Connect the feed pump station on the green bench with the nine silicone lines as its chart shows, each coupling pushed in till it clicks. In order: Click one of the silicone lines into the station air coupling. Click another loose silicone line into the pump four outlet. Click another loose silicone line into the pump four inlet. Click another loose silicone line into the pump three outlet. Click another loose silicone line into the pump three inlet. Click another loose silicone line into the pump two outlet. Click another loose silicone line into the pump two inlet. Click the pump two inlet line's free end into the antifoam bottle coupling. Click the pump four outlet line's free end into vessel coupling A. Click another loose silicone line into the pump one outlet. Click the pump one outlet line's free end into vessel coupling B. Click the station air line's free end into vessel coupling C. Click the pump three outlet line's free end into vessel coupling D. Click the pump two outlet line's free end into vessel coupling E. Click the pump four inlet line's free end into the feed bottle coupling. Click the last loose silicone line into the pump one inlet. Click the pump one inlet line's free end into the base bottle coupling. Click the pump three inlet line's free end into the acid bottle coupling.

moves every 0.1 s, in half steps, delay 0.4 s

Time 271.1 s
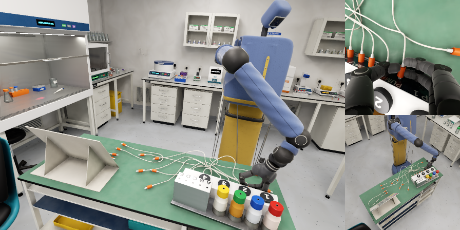C522 R603667431468592521591536480005t500484659i515511661m485513661e574516473

R495498485
R494498484
R494498487
R496498488
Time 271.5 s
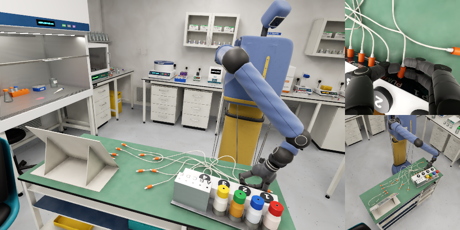C522 R603667431468592521591536480005t500485659i515511661m485514661e574516473

hold
R497498493
R499498497
R499498497
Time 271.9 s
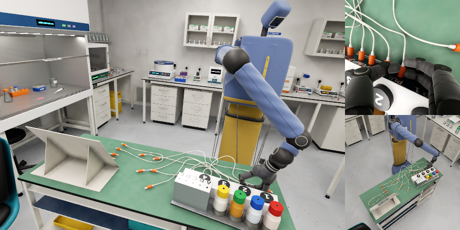C522 R602667429468592521591536480005t500485659i515511661m485514661e575517473

hold
hold
R501498503
R503498507
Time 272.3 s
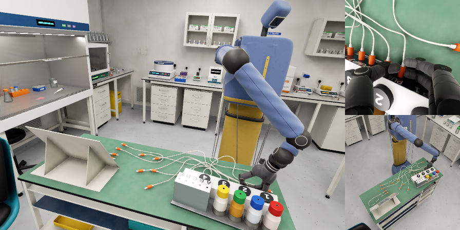C522 R602667429468592521591536480005t500485659i515511661m485514661e574517473

hold
hold
Rt500514491i500489493m500487493
R502498504t500505495i500498496m500496496
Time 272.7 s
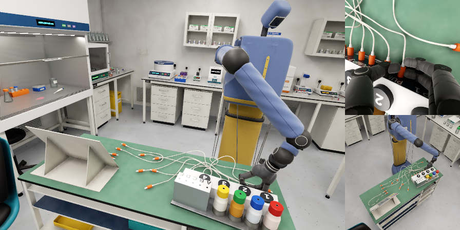C522 R602667429468592521591536480005t500485659i515511660m485514661e574517473

Rt500495499i500508499m500505499
R502496504t500492500i500511500m500509499
R507490504t500491501i500511501m500509500
R511480502t500494501i500507501
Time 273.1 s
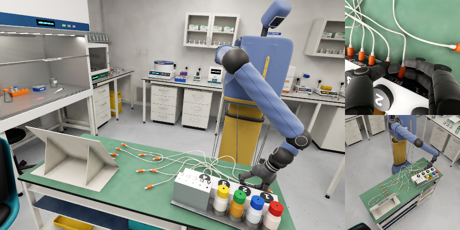C522 R602667429468592521591536480005t500485659i515511660m485514661e574516473

R515470503t500498500i500502500m500502500e513482499
R519460503
R522454502m500499500
R523450501
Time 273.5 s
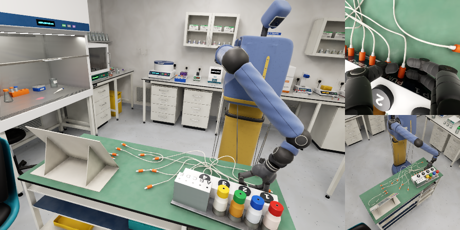C522 R602667430468592521591536480017t500479658i515519660m485519660e574516473

R521454504
R519460503
R513474501
hold
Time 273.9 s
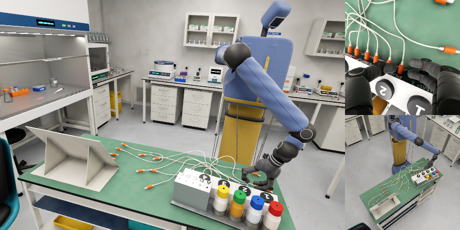C522 R606659430468593520591536480025t500476658i515523660m485523660e575510473

hold
hold
R487496513498504499500
R468496527497510498500e450492511
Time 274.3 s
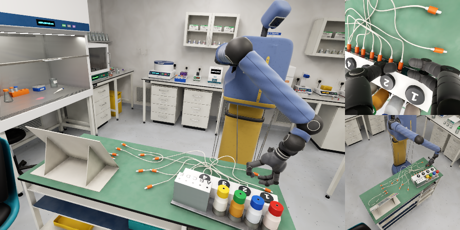C522 R610651430468593520591536480025t500476658i515523660m485523660e576505474

R440494545494518494500e407488523
R418494561493526493500e368488538
R402492570491530492500e346490553
R398492572492532490500e347494563
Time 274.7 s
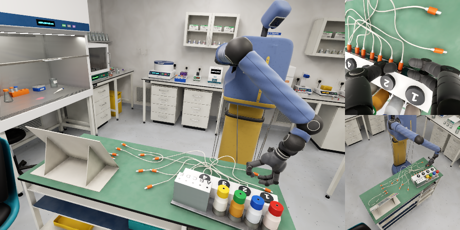C522 R610651430468593521591536480024t500476658i515523660m485523660e574505474

R398494570494532491500e354498570
R398494565493532493500e361498579
R393494562492534495500e365504587
R388494556493534493500e368502598
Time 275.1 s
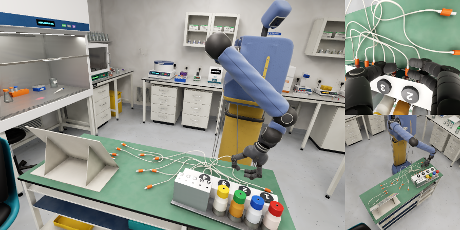C522 R593651443476595520587530462024t500476658i515523660m485523660e549501482

R383496548493534493500e380504601
R382496543492534495500e393504602
R379498536492536497500e401506605
R377500528492536497500e412512603
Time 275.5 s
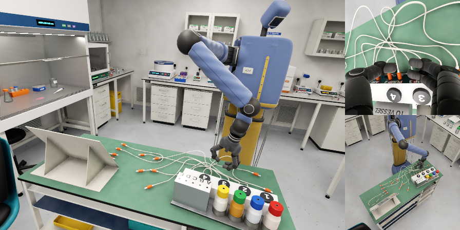C522 R570650457486597518577522440024t500476658i515523660m485523660e518500499

R377502520492536497500e425512597
R374506514491536499500
R375510505491536499500e431554599
R377514499493536500500e438582596
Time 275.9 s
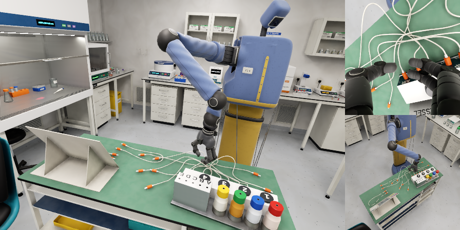C522 R547650466494599515562515423024t500476658i515523660m485523660e493500522

R375520495492538502500
R378522490492536502500
R382516483491534503500
R391518484492534505500e489524524
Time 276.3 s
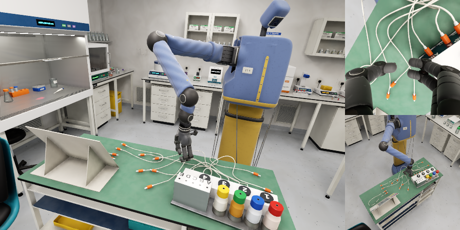C522 R517652470500600509536508407024t500476658i515523660m485523660e478505544

R417514489493526503500e493516515
R448508492496516502500
R474502495498508503500
R496500500498504503500
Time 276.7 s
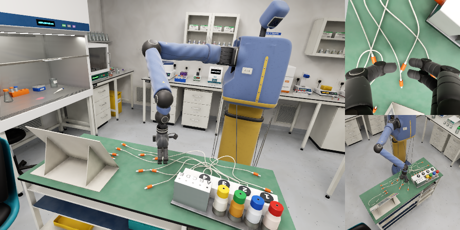C522 R492656468502600504512504401024t500476658i515523660m485522660e470516557

hold
hold
hold
hold
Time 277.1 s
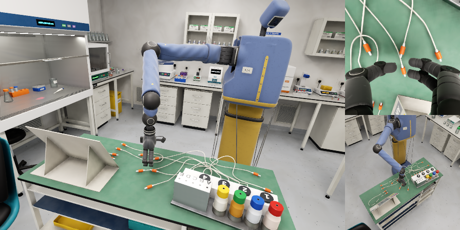C522 R476660466501600501495501400024t500476658i515523660m485522660e469518559

hold
R504496500
hold
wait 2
R523518501
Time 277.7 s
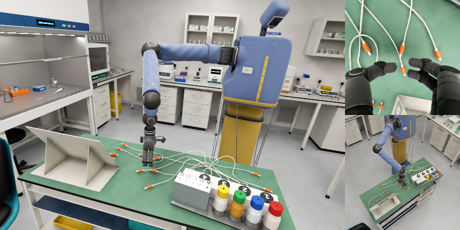C522 R476659466500600500494500400024t500476658i515523660m485522660e469518560

R543538499500502500500
R550548499500504500500
R546544499500504500500
R531538501500504500500e510526478
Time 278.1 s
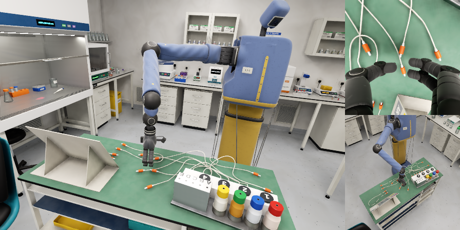C522 R476660466500600500494500400024t500476658i515523660m485522660e469518560

R512530500
R503522502
R503514502
R504506500
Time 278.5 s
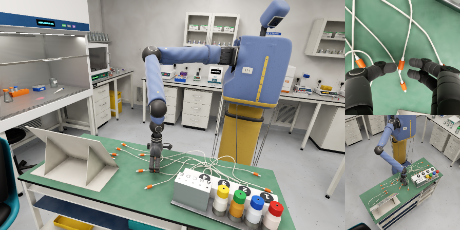C522 R485669465500600500492500400024t500476658i515523660m485522660e471524556

R503502499
hold
hold
R503496502
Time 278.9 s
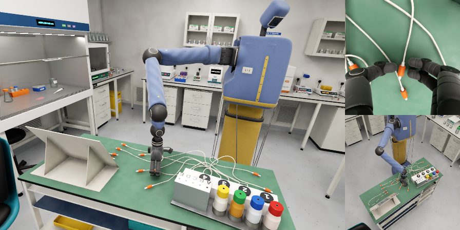C522 R486675465500600500491500400024t500476658i515523660m485522660e472527554

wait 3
R501494503t500505500i500495500m500495500
R497494505
R498494503i500495500m500495500
Rt500503500i500495500m500495500
Rt500503500i500495500m500495500
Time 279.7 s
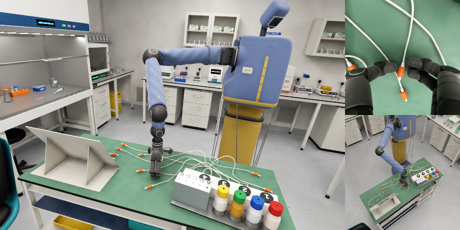C522 R486676465500600500491500400024t500476658i515523660m485522660e472527554

Rt500503500i500495500m500495500
Rt500504500i500495500m500495500
Rt500504500i500495500m500495500
Rt500499500i500495500m500500499
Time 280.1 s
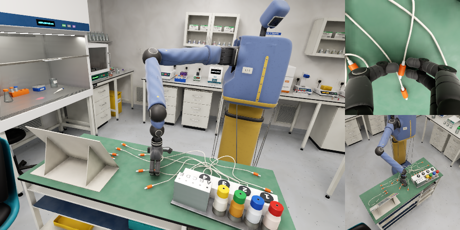C522 R485675466500600500491500400014t500481659i515517660m485517660e472527555

Rt500505496i500496497m500495497
Rt500511492i500492494m500491494
R502496501t500517489i500490492m500487492
R502488501i500490494m500487493
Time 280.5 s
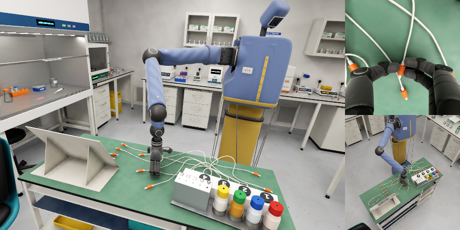C522 R485675466500600500491500400007t500483659i515512660m485513661e472527555

R503480502t500517490i500489494m500485493
R503470502
R503462502t500517489m500485492
R502460501e498482499
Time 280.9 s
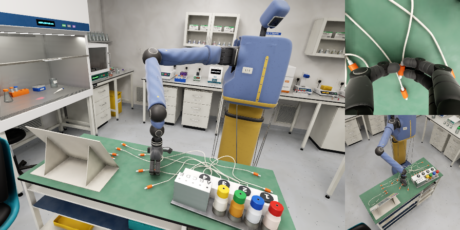C522 R485675466500600500491500400006t500483659i515510659m485513660e472527555

R502464501
R503474499
hold
hold
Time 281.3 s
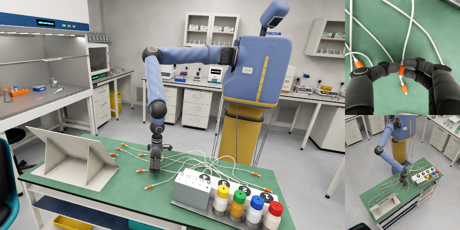C522 R485670466500600500491500400006t500484659i515510660m485513661e471524557

hold
hold
R503480502500498500500
R507460500494498498500
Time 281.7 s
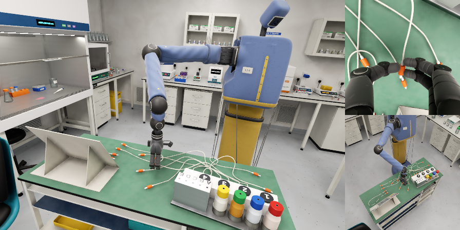C522 R485665466500600500491500400006t500484659i515510660m485513661e470521557

R526440493477496492500
R548428488458494487500e461492615
R564422482447494482500e459504638
R576422478443498477500e468522637
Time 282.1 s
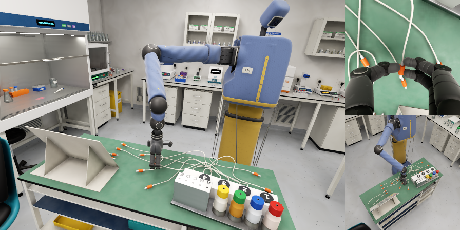C522 R485664466500600500492500400006t500484659i515510660m485513661e470521558

R582428472441504474500e477536631
R586438467443508470500e485542612
R588446464444512466500e492548590
R591454463446516465500e497556563
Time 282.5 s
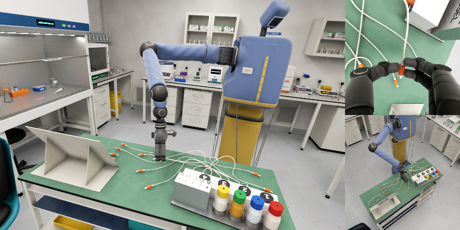C522 R494650462508596474494475403006t500484659i515510660m485513661e463519579

R592462464448522462500e502566537
R590466461451526461500e506574509
R588474457455530459500e511582479
R587478454458532458500e517592456
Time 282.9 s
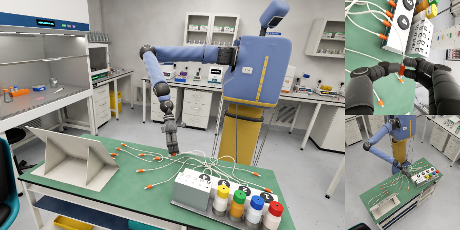C522 R512637454522575438481441421006t500484659i515510660m485513661e460525600

R583478449462534459500e525604435
R580480447466536457500e537616421
R575480444469538456500e549624410
R570484443472540455500e563632403
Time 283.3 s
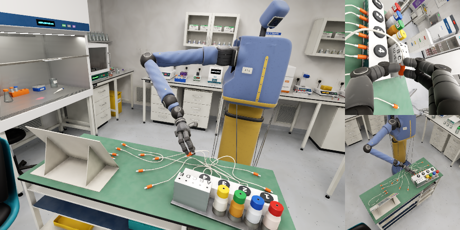C522 R531629444524544414451429450006t500484659i515510660m485513661e461539601

R564486441476540456500e577634400
R559486443479540458500e586628403
R554490442482540458500t500518489i500487492m500484491e597624401
R548496441485538457500e605614404
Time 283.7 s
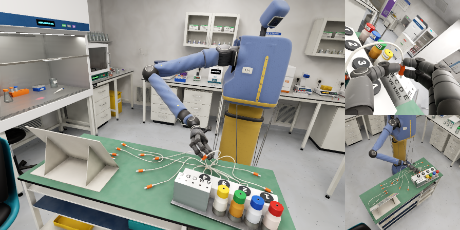C522 R547624432510518402422440481006t500484659i515510660m485513661e468560585

R534506436488538459500e611602410
R516520432491536463500e609588420
R503528440492528471500e583560442
R497528457e546530466
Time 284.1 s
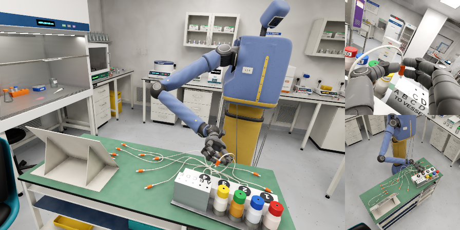C522 R558621419486504401406467512006t500484659i515510660m485513661e484586565

R495516475
R498506492
hold
hold
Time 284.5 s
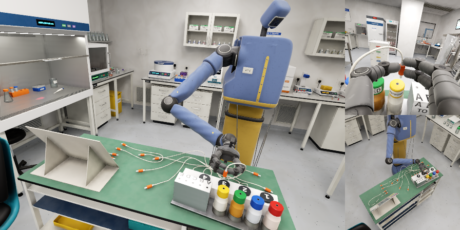C522 R561624406466504406406492533005t500484660i515510660m485513661e504603549

hold
R508500503504502491500
R511504505505502484500
R509512504503502488500
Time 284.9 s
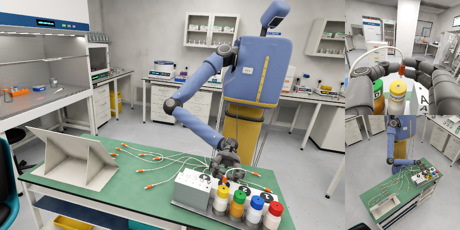C522 R560627401463504407407496537005t500484660i515510660m485513661e507604547

R505520503
R504520500e501500503
R503514499
R502510501
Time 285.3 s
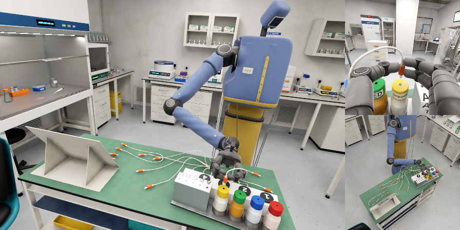C522 R561627401462507408407500538005t500484660i515510660m485513661e507605547

R505510503
R503506502
R504506500
R504504500
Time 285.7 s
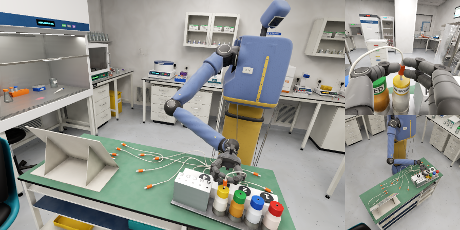C522 R561632402462509408408503538005t500484660i515510660m485513661e508606547

hold
hold
R504506500503498507500
R504510500504498512500
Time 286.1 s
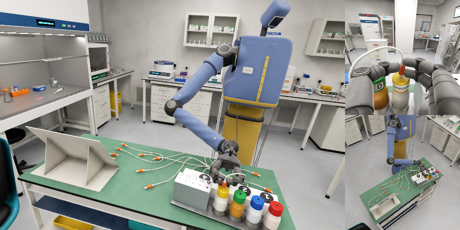C522 R561634402462509408408502538005t500484660i515510660m485514661e509607548

R504510500
R503514502502500504500
R502516501502500501500e498500499
R502516501
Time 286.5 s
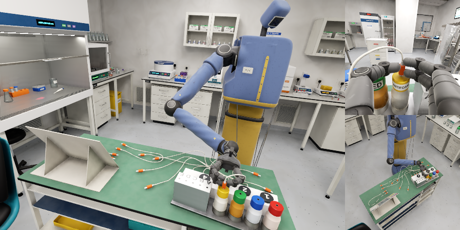C522 R561635402462510408407500538005t500484660i515510660m485514661e509607548

R502512501
hold
R502508501
R502504501
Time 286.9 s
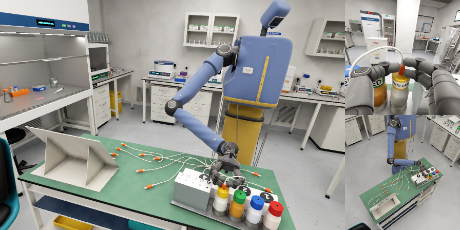C522 R561637401462509408407496538005t500484660i515510660m485514661e509607547

R502502501
hold
hold
R502498501
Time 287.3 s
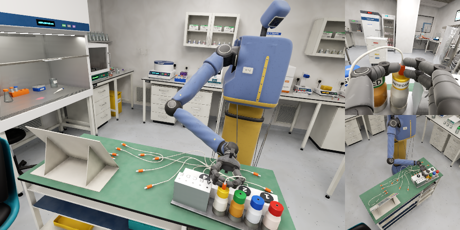C522 R561637402462509408407497537005t500484660i515510660m485514661e509607547

R502492501
hold
hold
Rt500516490i500489493m500486492
R502494501t500507494i500498497m500495496
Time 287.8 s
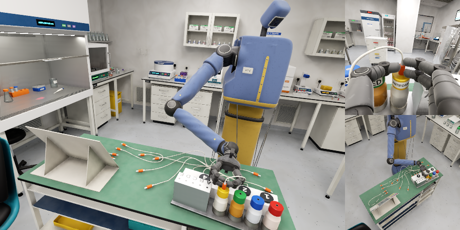C522 R561637402462510408407496537005t500484660i515510660m485514661e509607547

Rt500496498i500509499m500505498
R503496502t500492500i500512500m500509499
R508494510t500491501i500513501m500510500
R511492519t500494501i500507501m500506501
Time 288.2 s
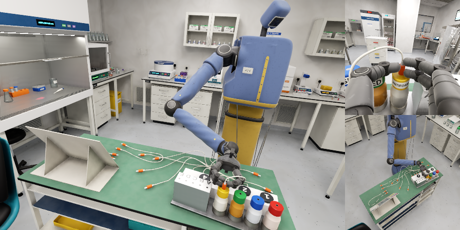C522 R561636401462510408407496537005t500484660i515510660m485514661e509607547

R514488530e493498507
R517484540t500500499e494504513
R521482545e506530535
R522480550e517552554
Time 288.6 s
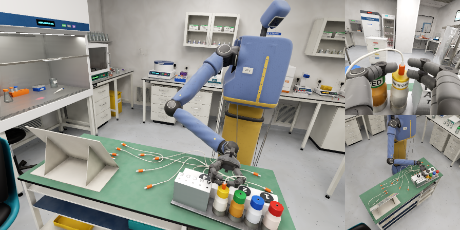C522 R562636403462510408407496537023t500477659i515522660m485522660e509607548

R521480549e521554556
R517484540e521546549
R511490524e514528530
hold
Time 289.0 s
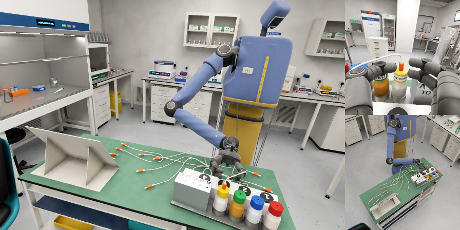C522 R565633411463510408407496537024t500476658i515523660m485523660e509610552

hold
hold
R502486516499498502500e498510522
R499474531500496507500e489514546
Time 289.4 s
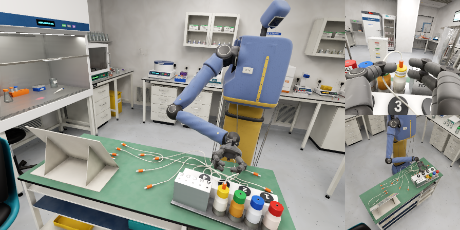C522 R568630418463510408407496537024t500476658i515523660m485523660e513619561

R499462542501484524500e452480555
R499448542503472540500e410434554
R499440535502464549500e390404552
R500432526501462553500e387388546
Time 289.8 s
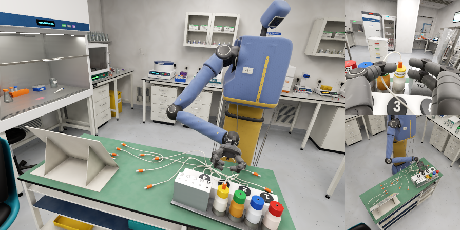C522 R568629418463510408407496537024t500476658i515523660m485523660e513620563

R504428519500462555500e393380543
R506424516497460556500e402372541
R513426513496460554500e415374540
R520430513496460554500e428380534
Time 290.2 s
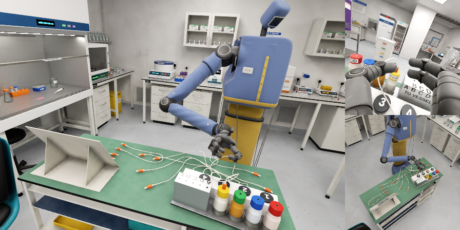C522 R567618427480503402407468518024t500476658i515523660m485523660e498611574

R534436510495460556500e442390524
R549446508493462555500e457408511
R561458506490462556500e469422499
R569470504490460556500e477428488
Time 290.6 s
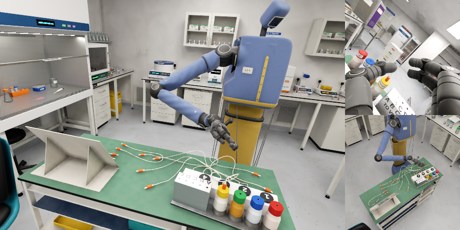C522 R569602430507499400426433496024t500476658i515523660m485523660e480587581

R574482503489460555500e484436477
R574490503489462555500
R577500507489462555500
R576504508488460552500
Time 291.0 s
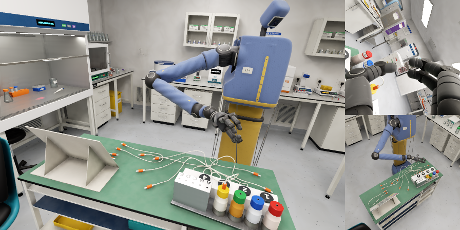C522 R580592432533501405461409486024t500476658i515523660m485523660e471569583

R573512512487460553500e501446451
R570522517487460553500e503444447
R564530522485460552500e504444450
R556536527485460552500
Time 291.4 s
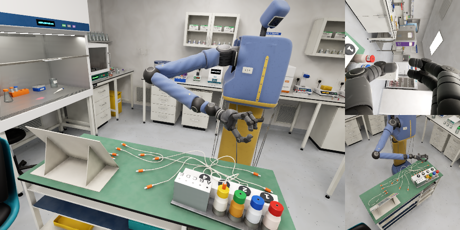C522 R594591432552509415498401489024t500476658i515523660m485523660e469559576

R551544531486460551500
R547550530488458552500
R544552528488458552500
R543554526488458552500e528440423
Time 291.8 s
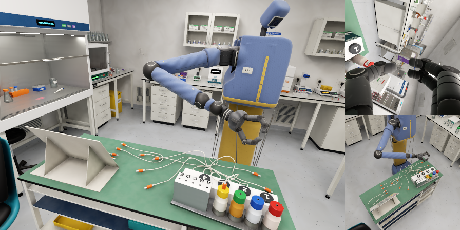C522 R610597437569526433541409507024t500476658i515523660m485523660e470549565

R544558521489458550500e537440414
R544558517490458548500e550442404
R545562512490458548500e564440394
R543562507492458549500
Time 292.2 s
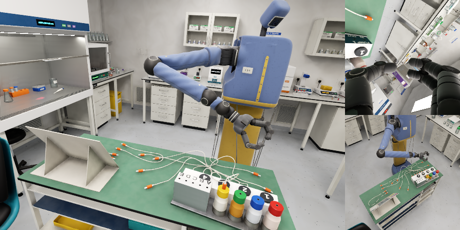C522 R618607443574544449563428529024t500476658i515523660m485523660e474539553

R541564503493458551500
R537564495495458549500
R535566487496458550500e602502394
R533568478498458551500e610544400
